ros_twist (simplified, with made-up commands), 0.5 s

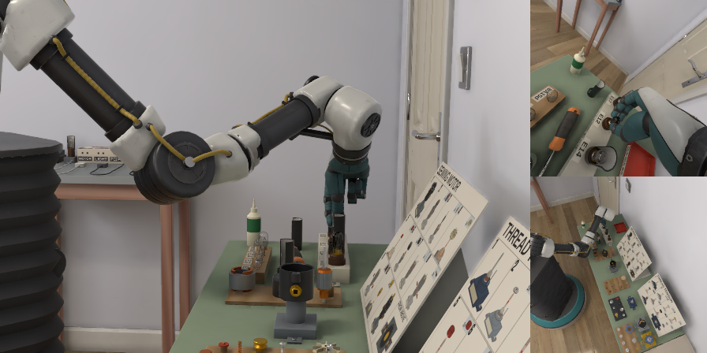R 592 -296 72, 0 1 -100, 68 74 1, 9, tips 16 35 124, 25 59 125, 6 59 125, -10 43 56, -22 42 51. Base. Camera -418 -1202 357, 67 73 -15, 74 -68 1

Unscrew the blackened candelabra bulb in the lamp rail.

twist: {linear: {x: 0.000, y: 0.001, z: 0.001}, angular: {x: 0.00, y: 0.01, z: -0.38}}
gripper: {position: 0.023}
thumb: {thumb_x: -0.001, thumb_y: -0.036, thumb_z: 0.007}
index: {index_x: 0.001, index_y: 0.027, index_z: 0.005}
middle: {middle_x: 0.000, middle_y: 0.026, middle_z: 0.004}
ring: {ring_x: 0.001, ring_y: -0.005, ring_z: 0.006}
little: {little_x: 0.001, little_y: -0.006, little_z: 0.006}
cmd_vel: {linear: {x: 0.000, y: 0.000}, angular: {z: 0.000}}
